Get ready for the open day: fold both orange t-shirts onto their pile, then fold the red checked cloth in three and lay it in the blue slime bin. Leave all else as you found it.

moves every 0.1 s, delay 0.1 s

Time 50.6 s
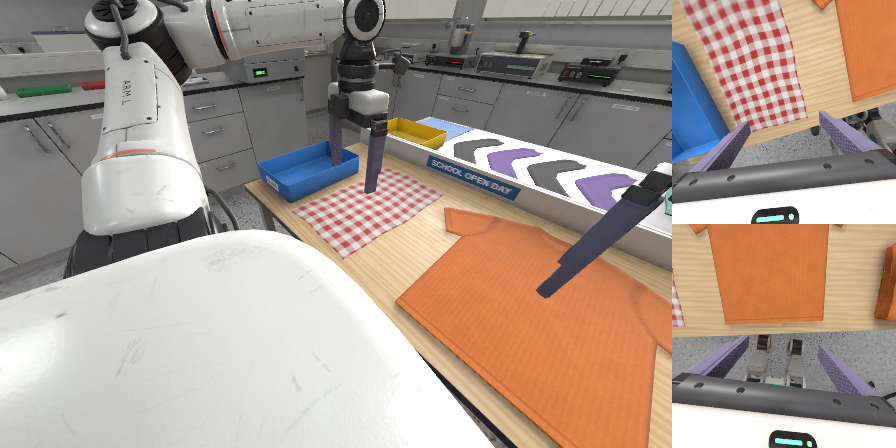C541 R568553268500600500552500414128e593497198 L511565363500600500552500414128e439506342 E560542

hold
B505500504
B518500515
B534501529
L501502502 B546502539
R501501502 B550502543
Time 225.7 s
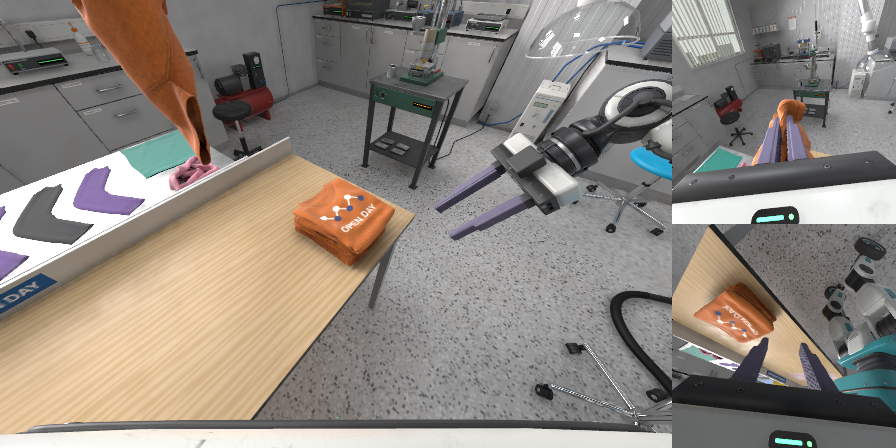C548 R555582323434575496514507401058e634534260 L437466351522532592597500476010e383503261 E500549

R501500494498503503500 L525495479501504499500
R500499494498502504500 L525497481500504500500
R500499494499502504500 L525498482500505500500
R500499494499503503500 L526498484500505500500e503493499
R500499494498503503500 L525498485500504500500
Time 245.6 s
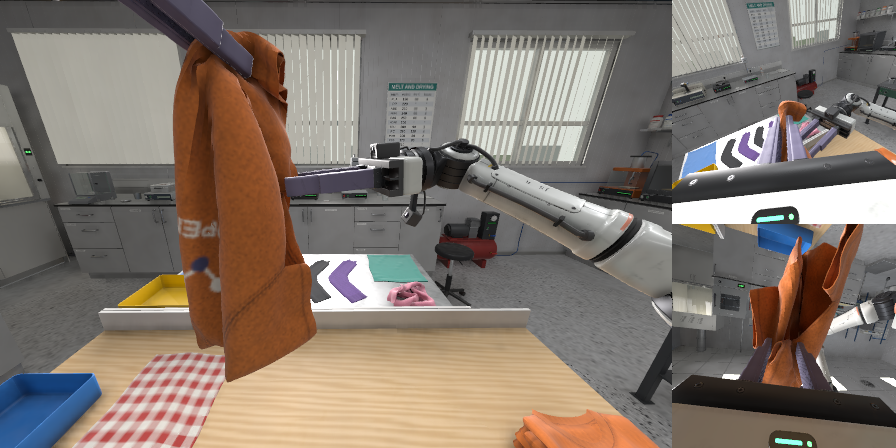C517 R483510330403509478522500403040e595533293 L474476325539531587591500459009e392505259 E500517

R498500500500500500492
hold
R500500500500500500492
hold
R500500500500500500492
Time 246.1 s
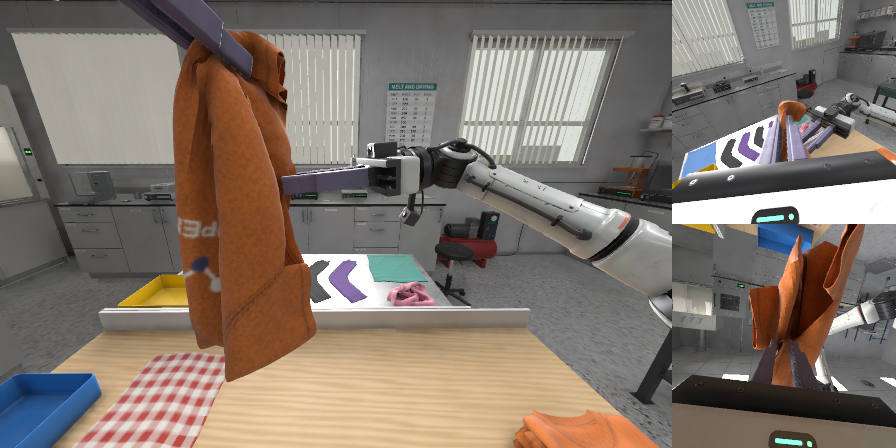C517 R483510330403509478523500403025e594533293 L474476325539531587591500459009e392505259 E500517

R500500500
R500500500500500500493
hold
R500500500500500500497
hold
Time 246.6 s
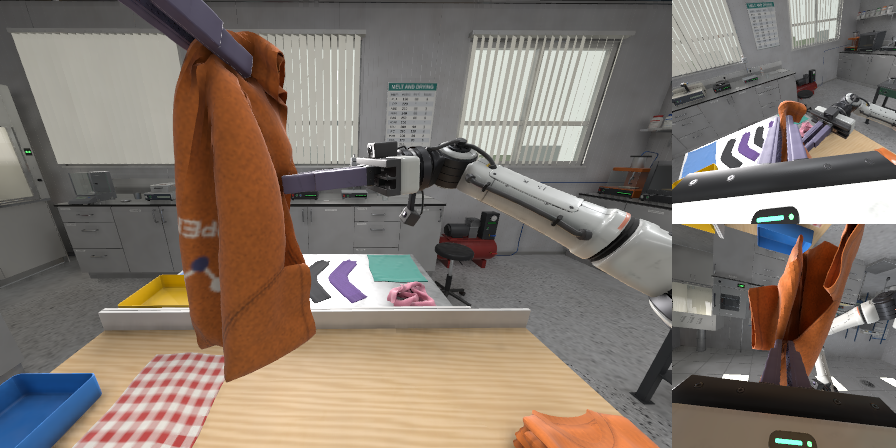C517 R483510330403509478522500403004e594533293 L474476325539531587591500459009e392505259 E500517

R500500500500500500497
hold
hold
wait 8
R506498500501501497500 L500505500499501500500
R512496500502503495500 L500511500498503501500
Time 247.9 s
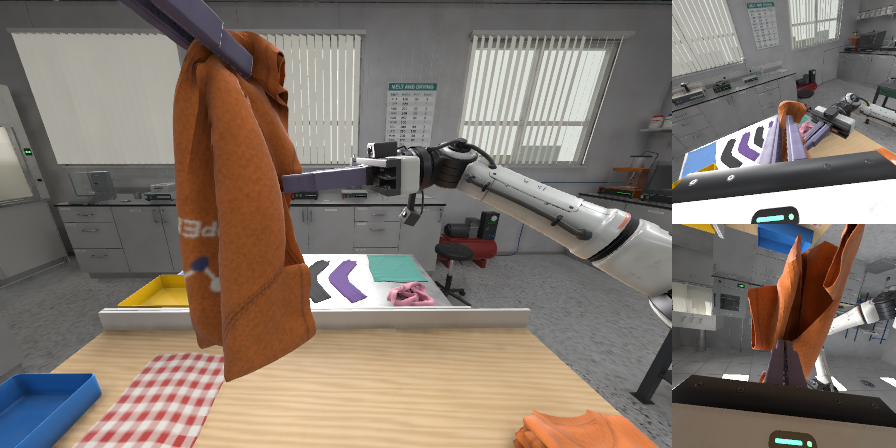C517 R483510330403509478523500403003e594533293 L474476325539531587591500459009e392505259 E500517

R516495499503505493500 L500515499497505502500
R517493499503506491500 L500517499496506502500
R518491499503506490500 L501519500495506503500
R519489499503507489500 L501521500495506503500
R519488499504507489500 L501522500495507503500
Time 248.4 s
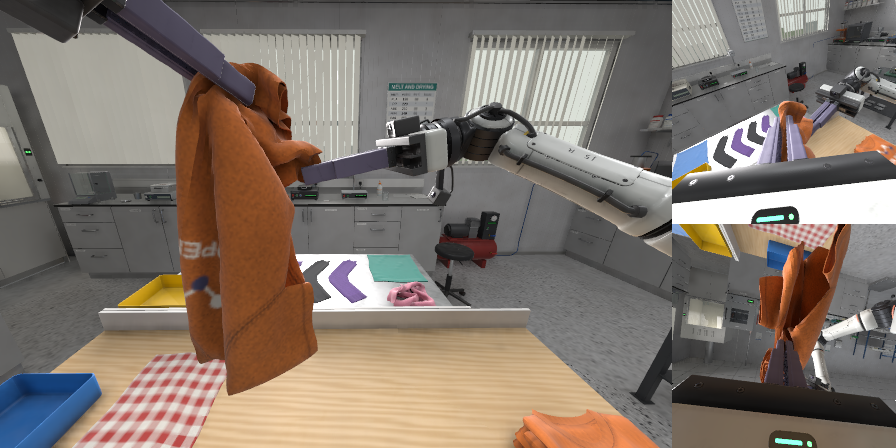C517 R491506330404523487514503401003e600524287 L475484325545538581587501451009e390509261 E500517

R518486499504507488500 L501522500494508503500
R516485499501505487500 L502523500494509504497
R514484499499502486500 L504523500494510505497e498507503
R512483500498501486500 L506522501494509505497
R511481500498502487500 L507521501494509505497
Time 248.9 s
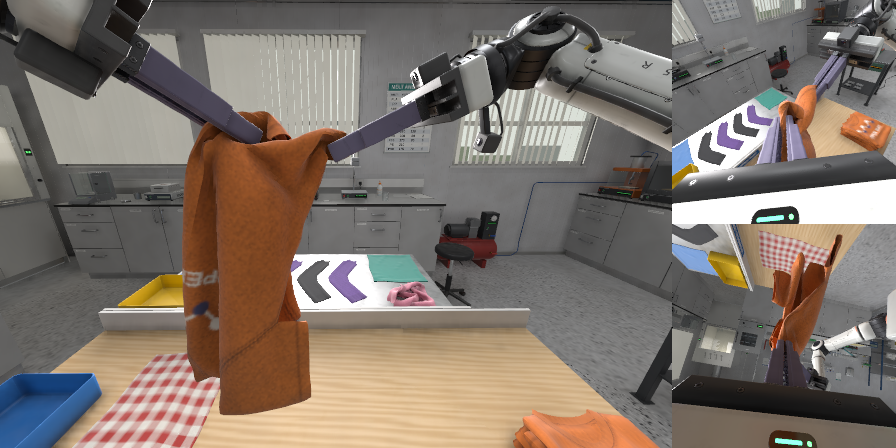C517 R501499329411546498505505400003e598510281 L476497325554549568578500437009e387515262 E500517

R510482499498502488500 L507519500495508505497
R508483499498501489500 L507516500496507504497
R506484500499501491500 L506514501496506504497
R505486500500502493500 L504513501497505503500
R504491500500501496500 L502509500498503502500
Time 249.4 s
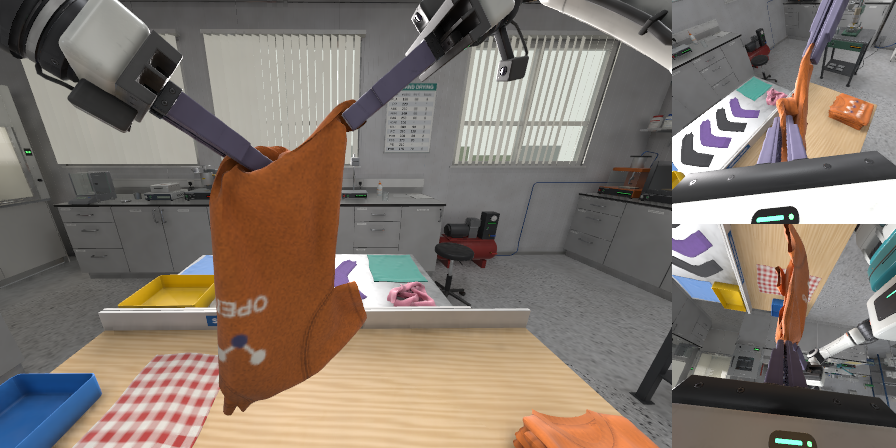C517 R506489329423564497504500400003e579496279 L480506326559559555568500427009e390517267 E500517

hold
hold
hold
hold
hold
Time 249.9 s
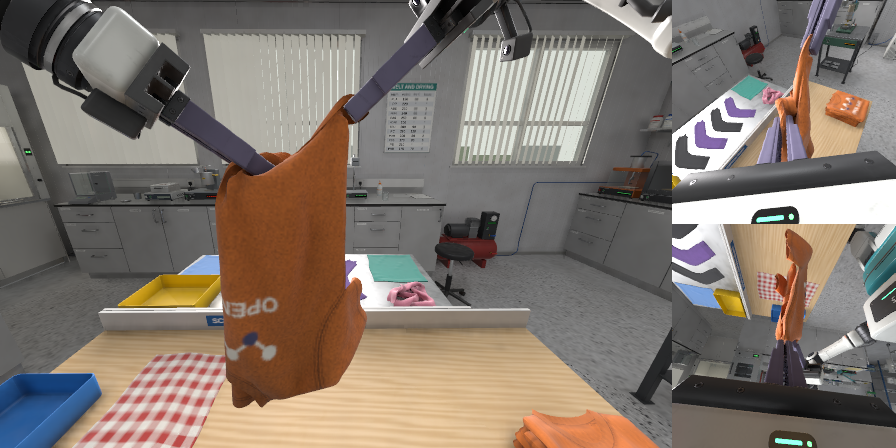C517 R506488329427568498504500400003e572494278 L481508326560560553566499425009e390518267 E500517

R502497501
hold
hold
hold
hold
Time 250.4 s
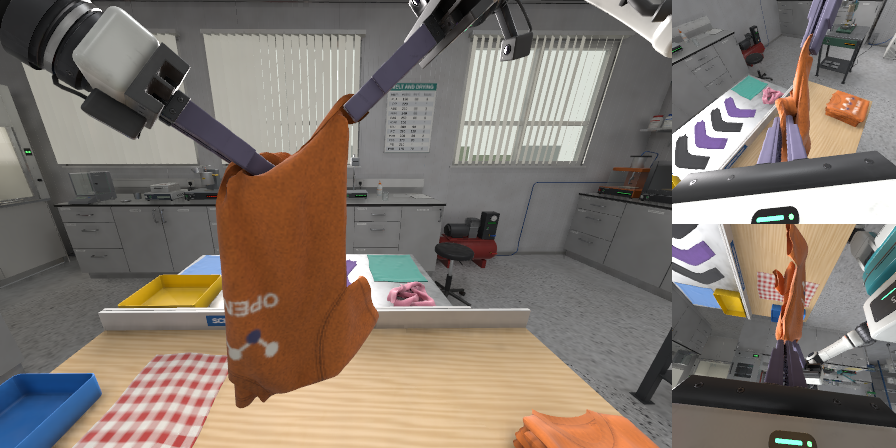C517 R506488329427568498504500400003e572494278 L481508326560560553566499425009e390518267 E500517

hold
hold
hold
hold
hold
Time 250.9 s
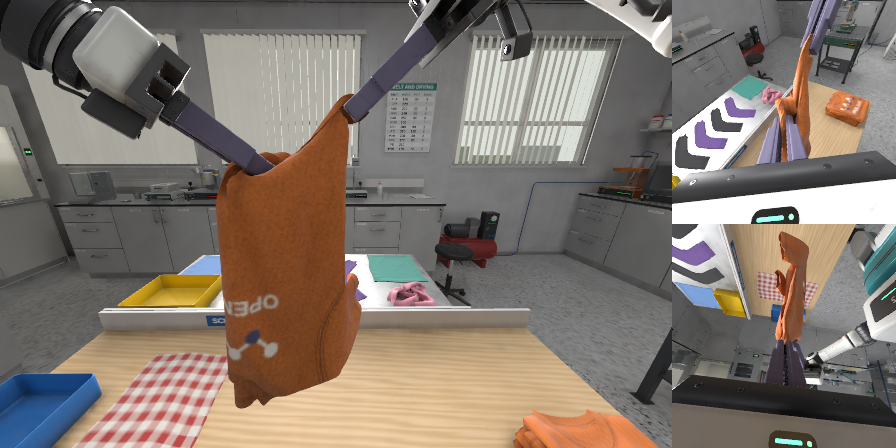C517 R506488329427568498504500400003e572494278 L481508326560560553566499425009e390518267 E500517

hold
hold
hold
hold
hold
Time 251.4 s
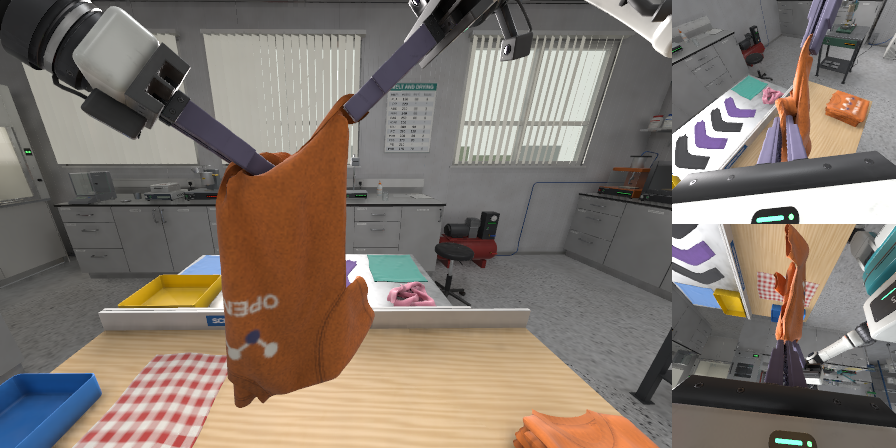C517 R506488329427568498504500400003e572494278 L481508326560560553566499425009e390518267 E500517

hold
hold
hold
hold
hold
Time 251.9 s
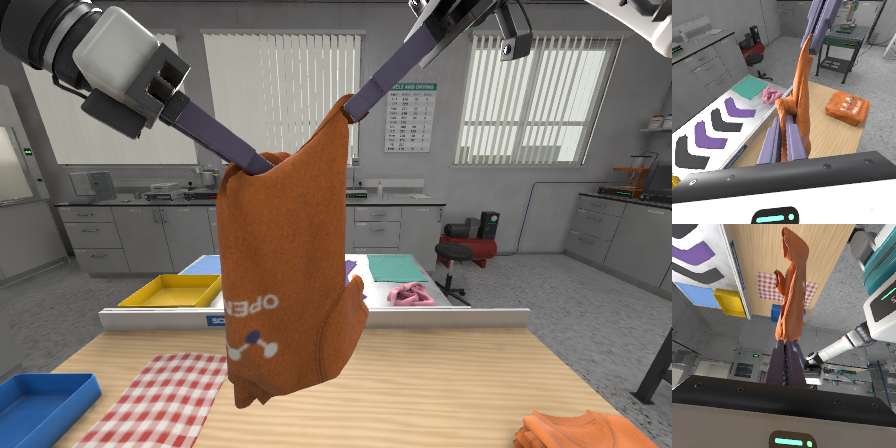C517 R506488329427568498504500400003e572494278 L481508326560560553566499425009e390518267 E500517

L500500500500500500500
hold
hold
hold
hold
L498502500500500501537
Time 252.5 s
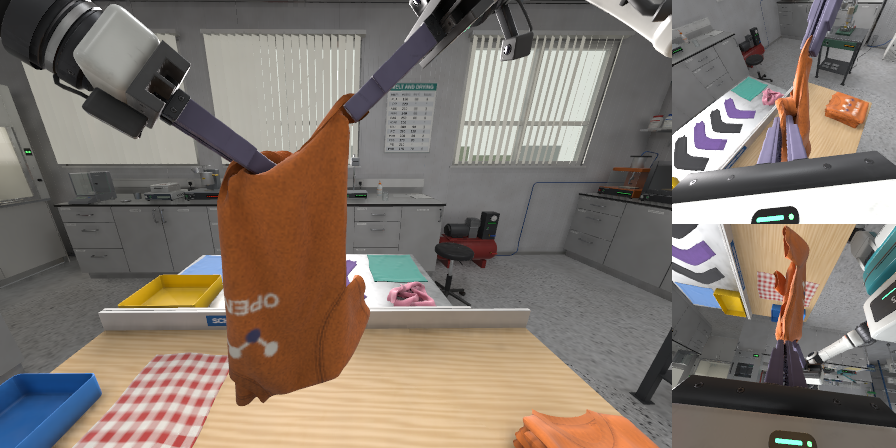C517 R506488329426568498503500400003e572494278 L481507326561559553566499425009e390518268 E500517

hold
hold
hold
hold
hold
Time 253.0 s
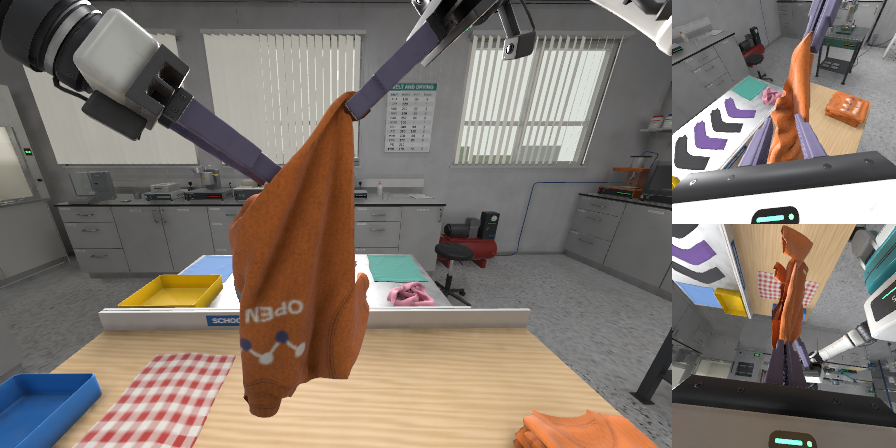C517 R507487329426567498503500400003e572494278 L481508326561560553566499425046e390518267 E500517

hold
hold
L497499498500501501500
L491498494500503502500
L485498491500504501500
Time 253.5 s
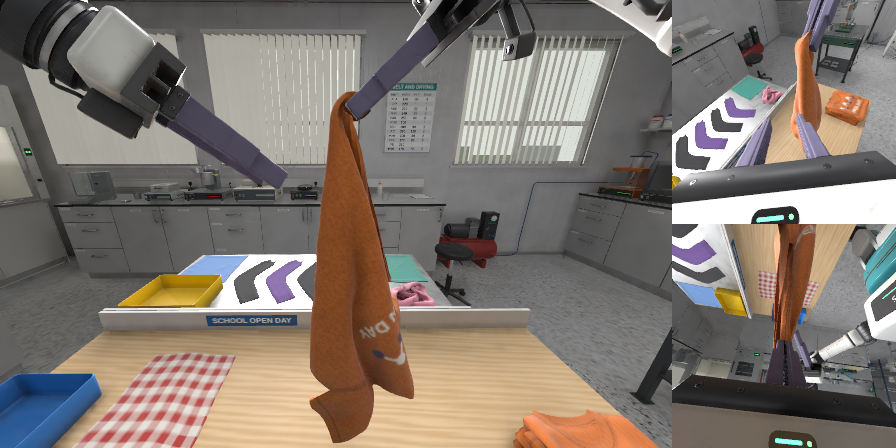C517 R507487329426567498503500400003e572494278 L480507325560561552565500424046e390518267 E500517

L481500490500504500500
L478502489500505500500
L476503489500506500500
L477504491501506499500
L481506494501506498500
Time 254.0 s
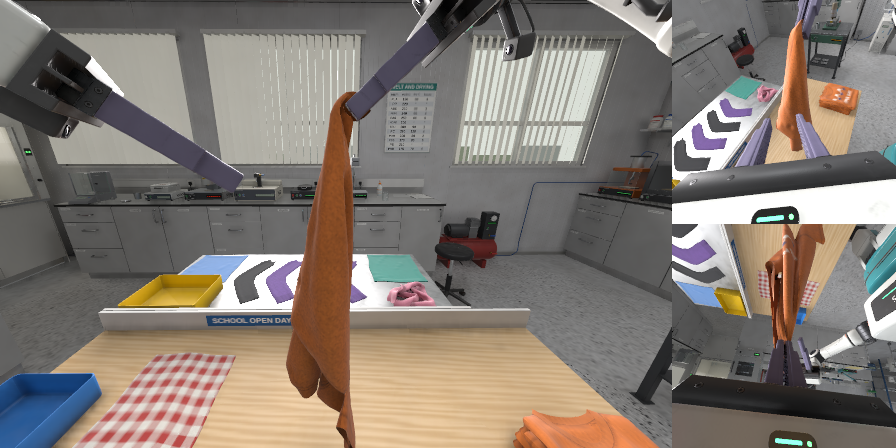C517 R507487329426567498503500400003e572494278 L468508319565560546558501418046e383523262 E500517

L485511496501507497500
L487519497502508495500
L488526498503509494500e481527477
L489532498503509493500
L491537498503509493500
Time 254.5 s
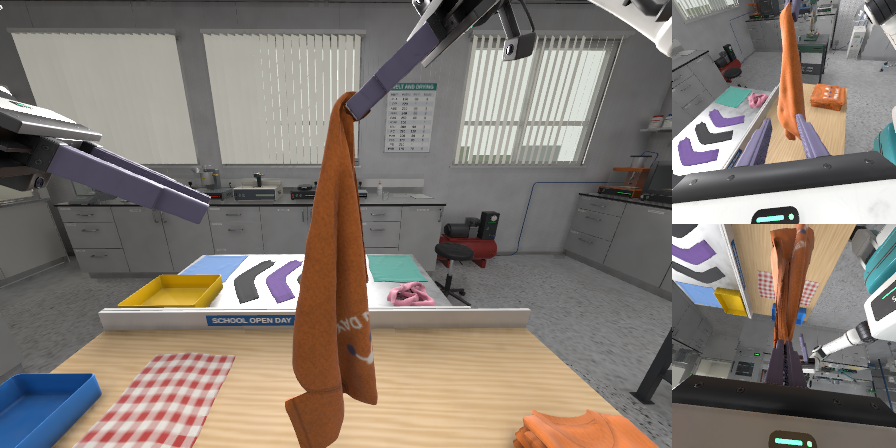C517 R506487329426567498503500400003e572494278 L460518317576552538545500411046e375535253 E500517

L492540499502509493500
L494539499502509493500
L496538499503508493500
L498535500503507493500
L500533501502506494500
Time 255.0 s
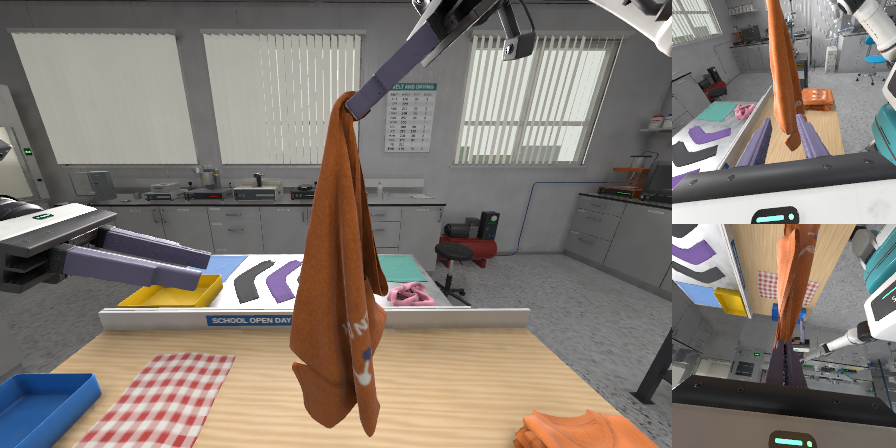C517 R506487329426567498503500400003e572494278 L457539317588538528530500405046e369547239 E500517

L502531502501504494500
L504530503501504494500
L505528503501504495500
L506526504501503495500
L506524504501503496500e501505504
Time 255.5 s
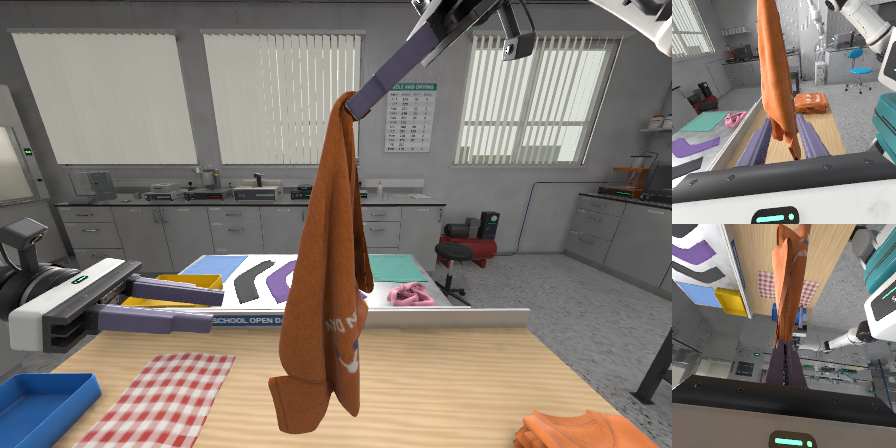C517 R506487329426567498503500400003e572494278 L459556318594527521522500402046e368552235 E500517

L506522504501503496500
L507519504501503496500
L507518503500503497500
L505512502500502498500
L502505501
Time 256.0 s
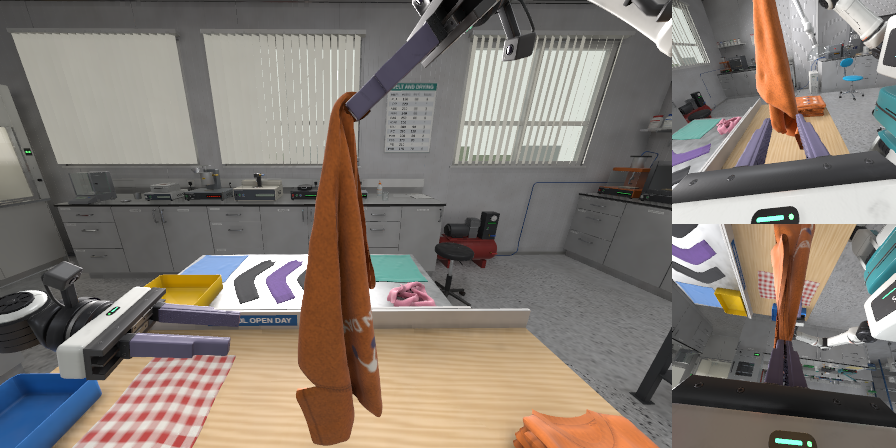C517 R507487329426567498503500400003e572494278 L462567320597520515516500401046e369556239 E500517

L500501500
hold
hold
hold
hold
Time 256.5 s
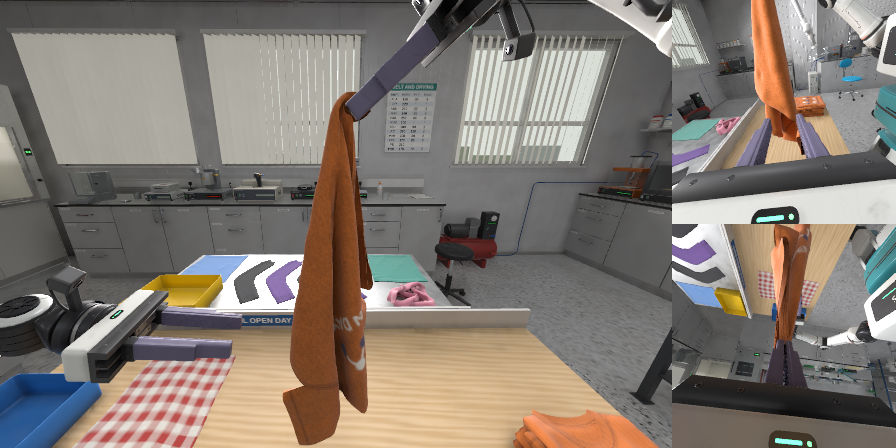C517 R507487329426567498503500400003e572494278 L463568320597519515516500401046e369557240 E500517

hold
E500508
E500532
E500564
E500589
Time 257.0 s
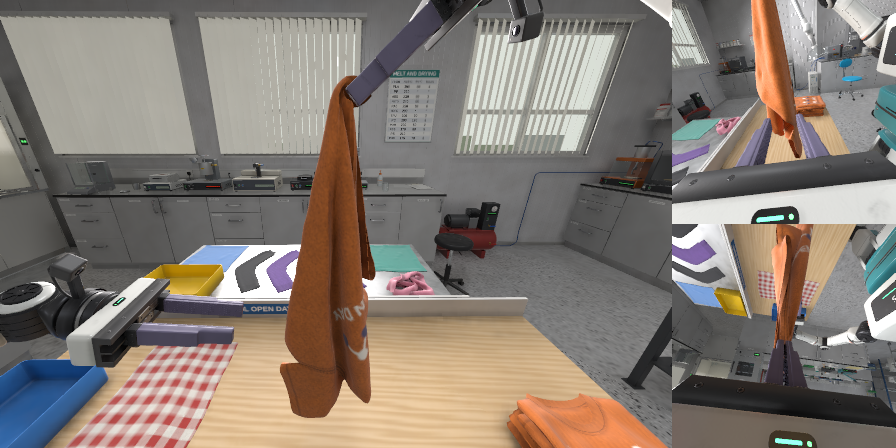C521 R507485329426567498503500400003e572492279 L463566320597519515516500401046e369555240 E500522

E500595
E500579
hold
hold
hold
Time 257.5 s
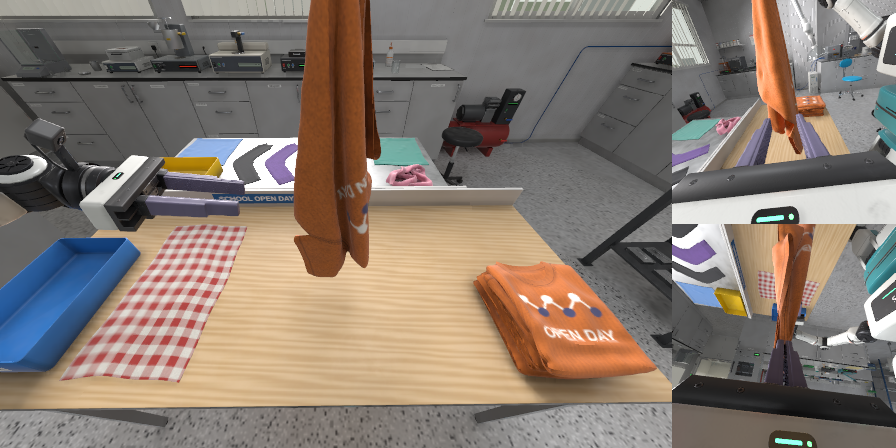C545 R507476332426567498502500400003e572483281 L463557324597519515515500401046e369546244 E500545

hold
hold
hold
hold
hold
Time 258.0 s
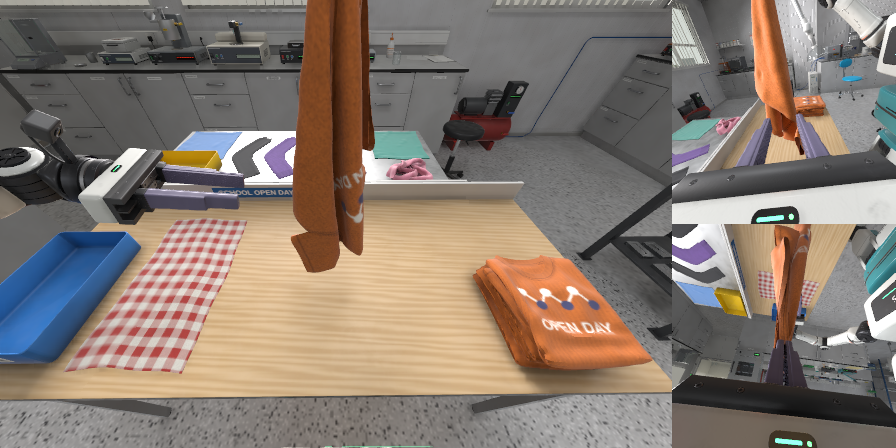C545 R507476332426567498502500400003e572483281 L463556324597519515515500401046e369546244 E500546

hold
hold
hold
hold
hold
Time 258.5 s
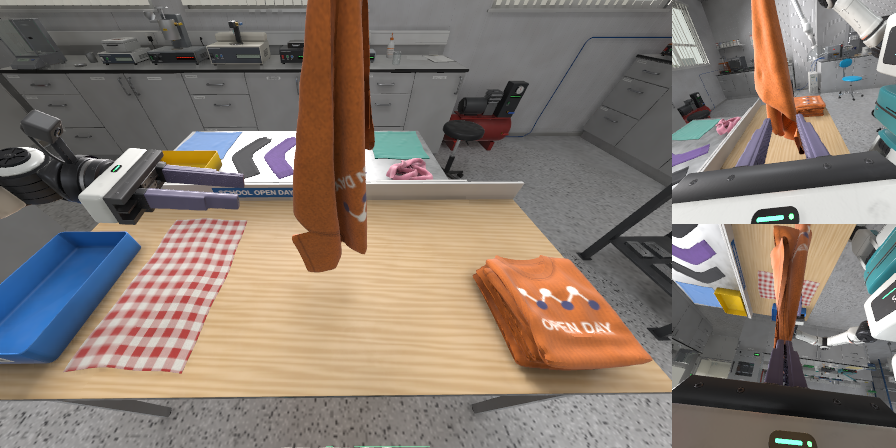C545 R507476332426567498502500400003e572483281 L463556324597519515515500401046e369546244 E500546

hold
hold
hold
hold
hold
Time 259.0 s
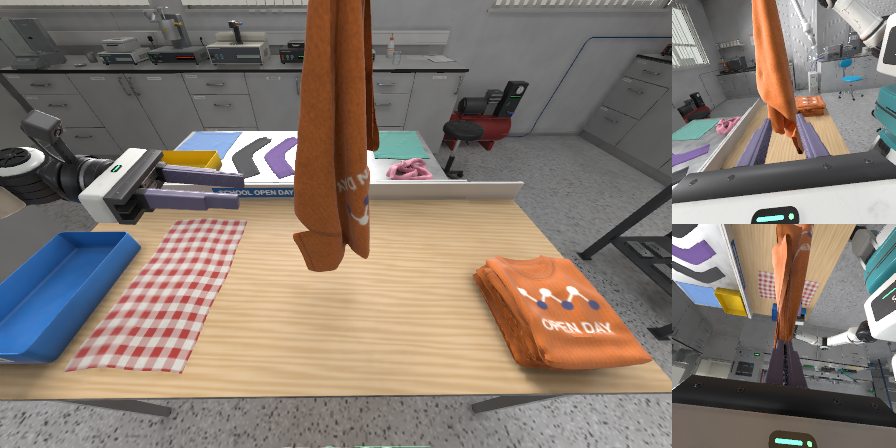C545 R507476332426567498502500400003e572483281 L463556324597519515515500401046e369546244 E500546

hold
hold
hold
hold
hold
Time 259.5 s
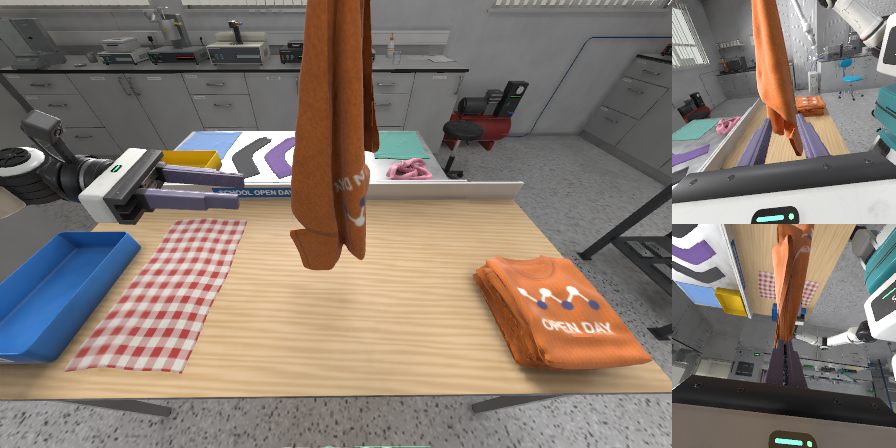C545 R507476332426567498502500400003e572483281 L463556324597519515515500401046e369546244 E500546

hold
hold
hold
hold
hold
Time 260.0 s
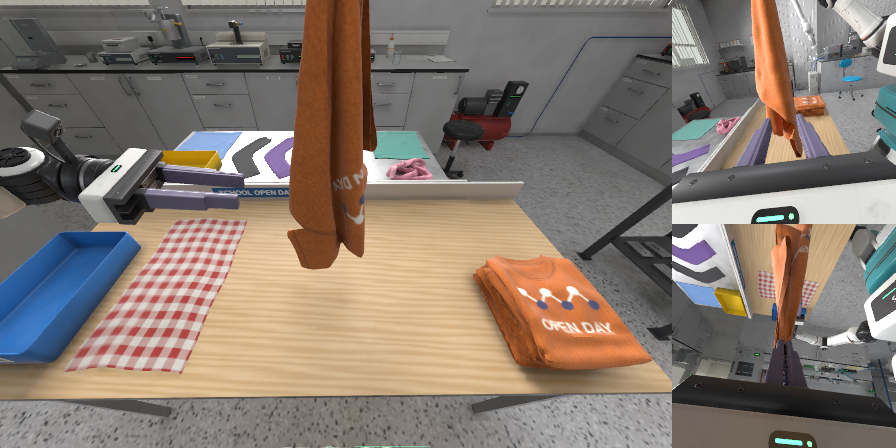C545 R507476332426567498502500400003e572483281 L463556324597519515515500401046e369546244 E500546

hold
hold
hold
hold
hold
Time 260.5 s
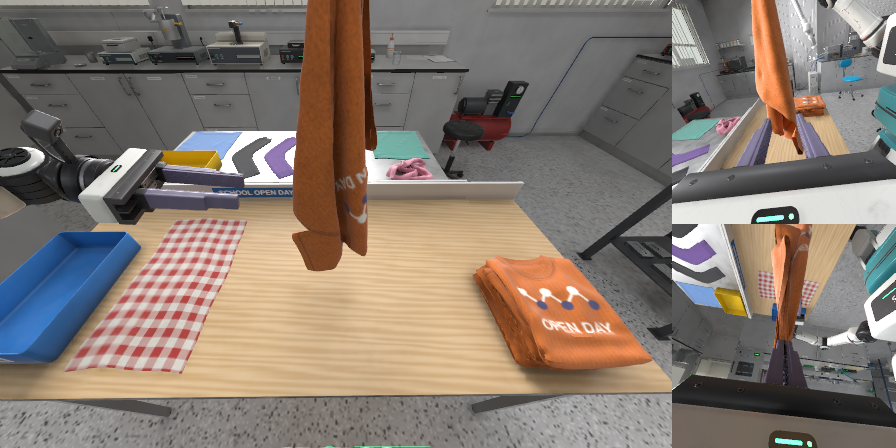C545 R507476332426567498502500400003e572483281 L463556324597519515515500401046e369546244 E500546

hold
hold
hold
R500500500502499500500
R500500500505497500500
R500499500507496500500
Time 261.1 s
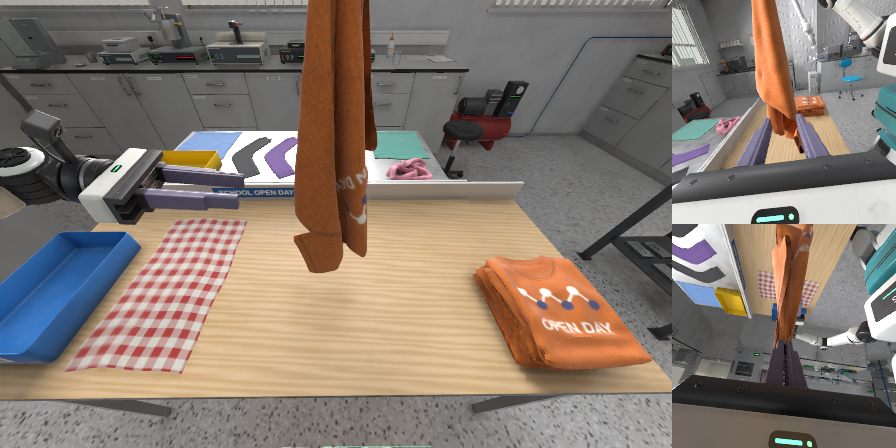C545 R507476332426567499503502400003e573483281 L463556324597519515515500401046e369546244 E500546

R500499500507496500500
R501500500508496500500
R501500500508495500500
R501500499508495500500
R500500500509495500500
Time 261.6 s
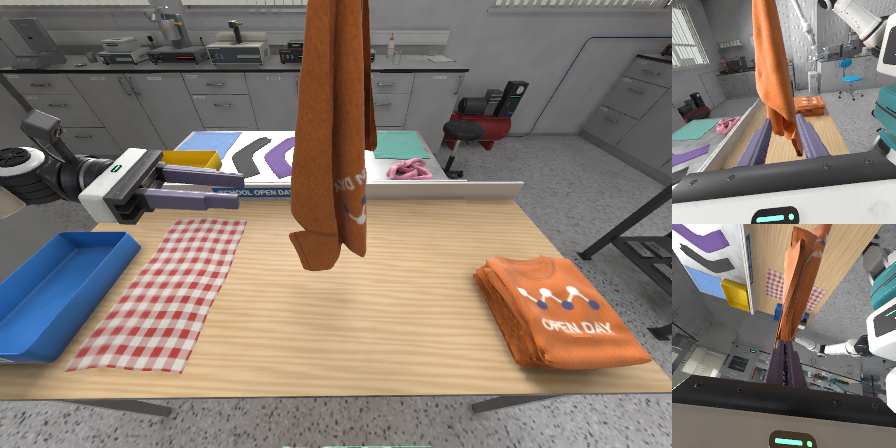C545 R507476332426567502511516402003e577483281 L463556324597519515515500401046e369546244 E500546

R500500500510494500500
R500500500510494500500
R500500500511494500500
R500500500511493500500
R500500499511493500500
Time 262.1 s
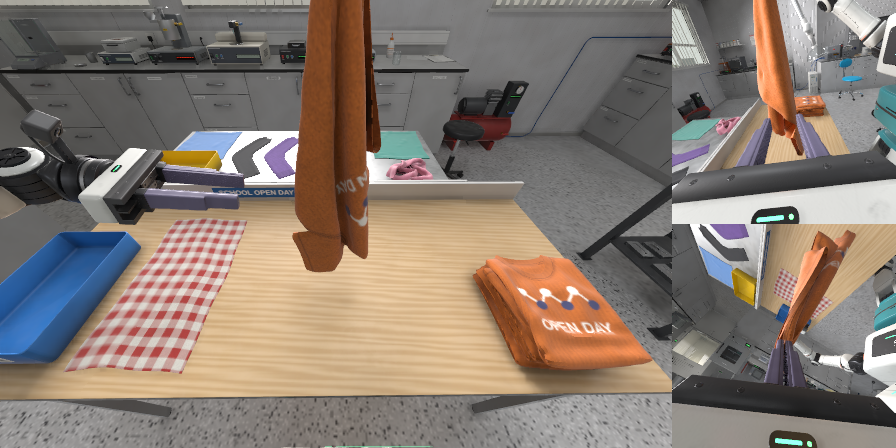C545 R507476332426567507522534409003e582484280 L463556324597519515515500401046e369546244 E500546

R500500499512493499500
R501499500512493498500
R500499500512493498500
R500500500513492498500
R501500500513492498500
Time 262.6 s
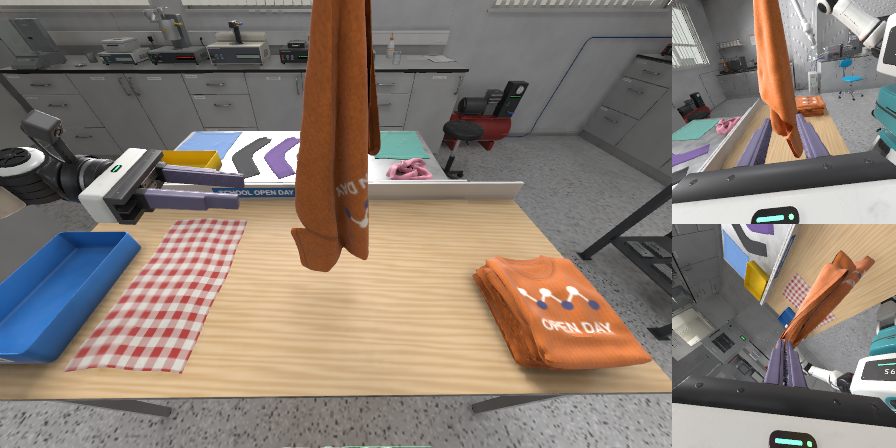C545 R507476332426566512535553422003e586485280 L463556324597519515515500401046e369546244 E500546

R501500499513492498500
R500500499514492498500
R500500500514492497500
R500500500514492497500
R500500499514491497500
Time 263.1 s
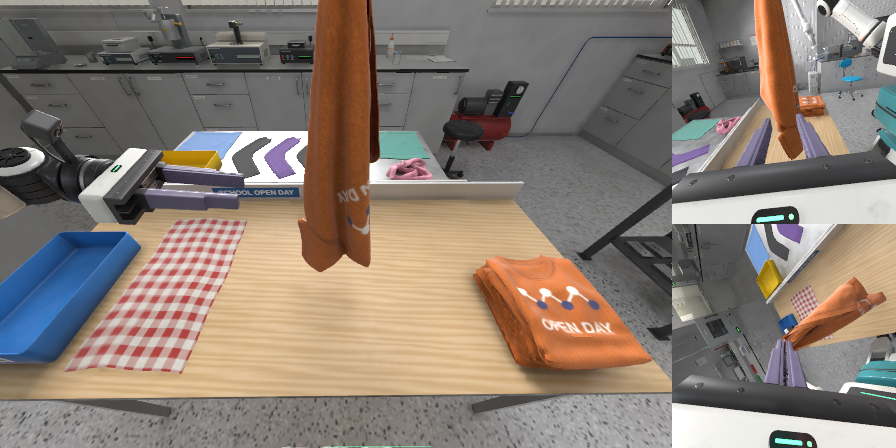C545 R507476332426565517548568445003e590486279 L463556324597519515515500401046e369546244 E500546

R501500499514491496500
R501500500514492496500e505499496
R500500500514492496500
R500500499515491496500
R500500500515491496500
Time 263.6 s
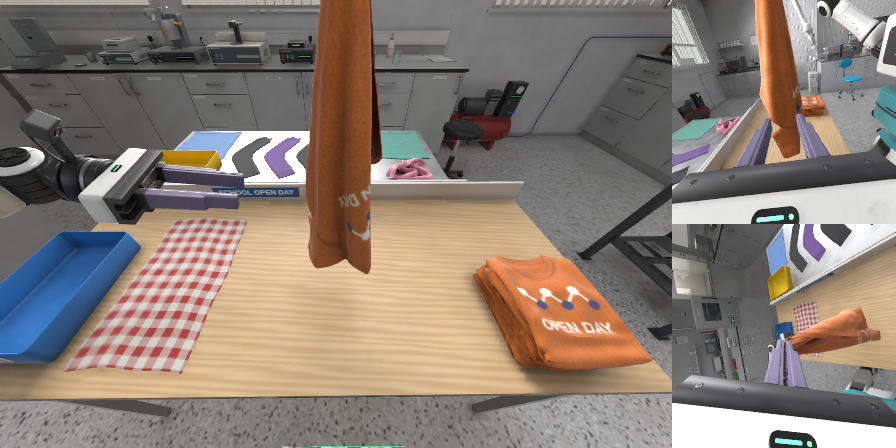C545 R508476332428565523560576474003e593486278 L463556324597519515515500401046e369546245 E500546

R501500500514492495500
R500500499514492494500
R500500499514492494500
R500500500514492494500
R501500500513492495500
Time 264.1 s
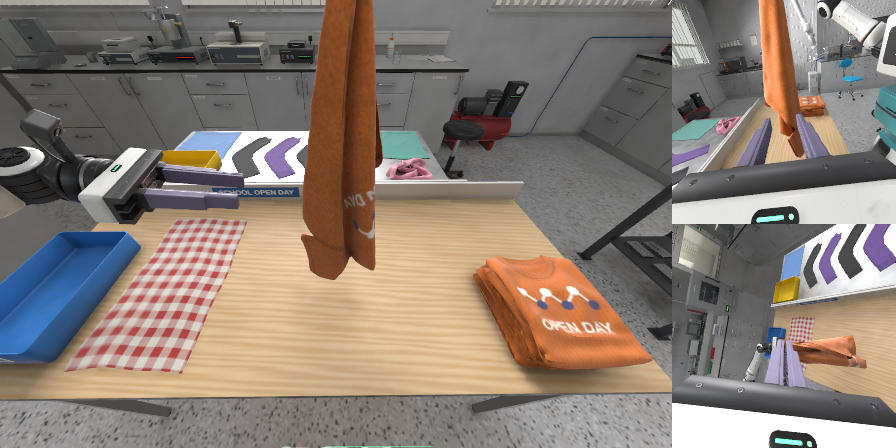C545 R508476332430564530569572506003e595487277 L463556324597519515515500401046e369546245 E500546

R501500500513492495500
R501500500513492494500
R500501499513492493500
R499500499512492493500
R500500500512492494500
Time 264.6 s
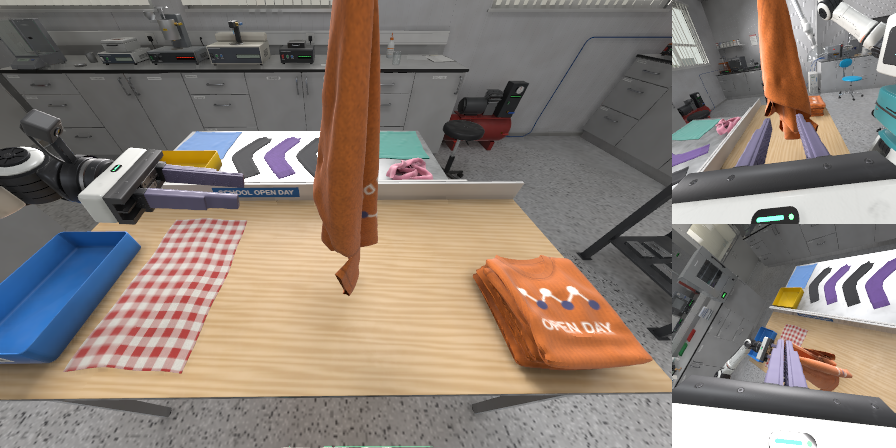C545 R508477332431564536573559534003e597488277 L463556324597519515515500401046e369546244 E500546

R500500500512493494500
R501500500512493494500e503498496
R500500499511493494500
R500500499511494494500
R501500500510494494500
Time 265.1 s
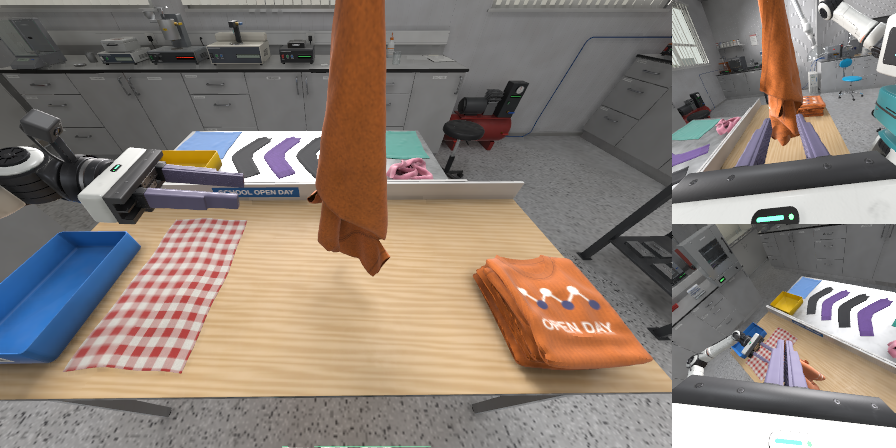C545 R508477331433563540572541556003e598488276 L463556324597519515515500401046e369546245 E500546

R501499500510494493500
R500500499509494493500
R499500499509494494500
R500500500509494494500
R501500500508495494500
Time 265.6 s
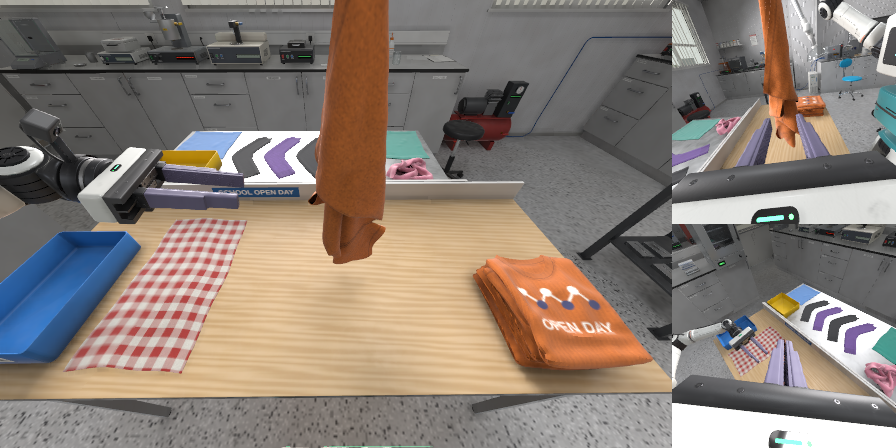C545 R508476331436563545569520570003e598487276 L463556324597519515515500401046e369546245 E500546

R501500500507495495500
R500500500507495495500
R500501500507496495500
R500500499507496496500
R500499500506496496500
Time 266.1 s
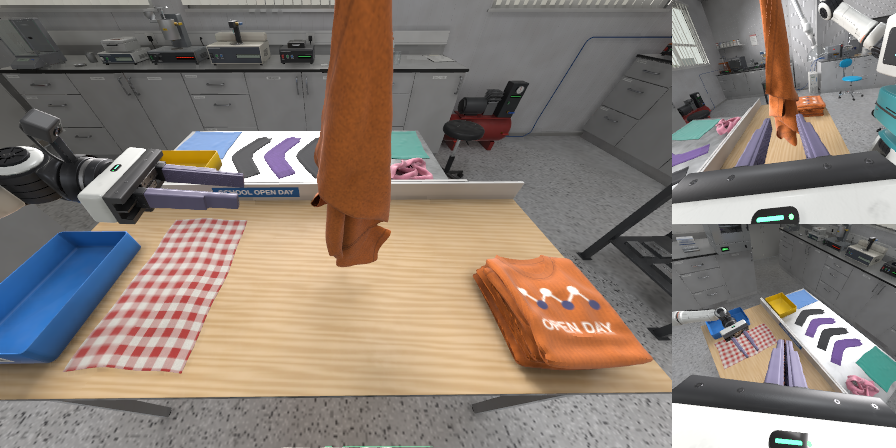C545 R508477331438562548563502578003e598488276 L463556324597519515515500401046e369546244 E500546

R500500500505497496500
hold
hold
hold
hold
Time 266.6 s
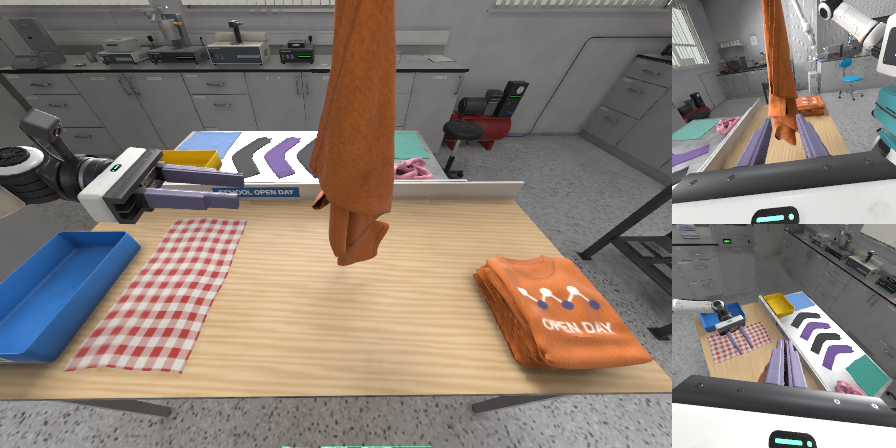C545 R508477331439562550559494580003e598488276 L463556324597519515515500401046e369546245 E500546

hold
hold
hold
hold
hold
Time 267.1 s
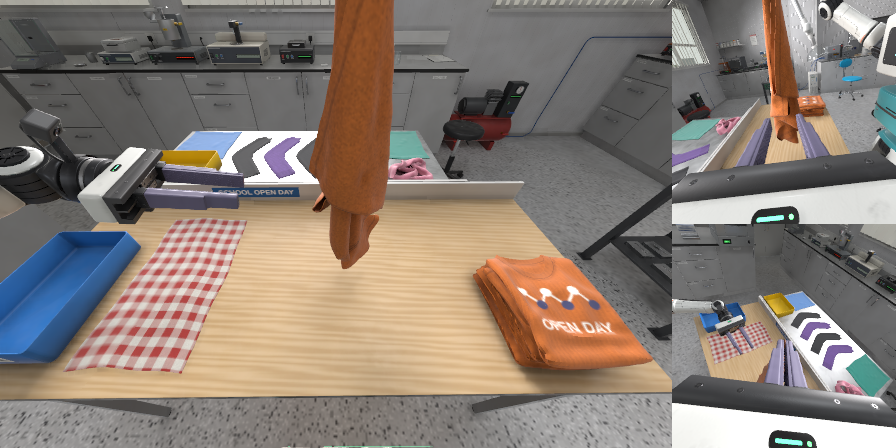C545 R508477331439562550559494580003e598488276 L463556324597519515515500401046e369546245 E500546

hold
hold
hold
hold
hold
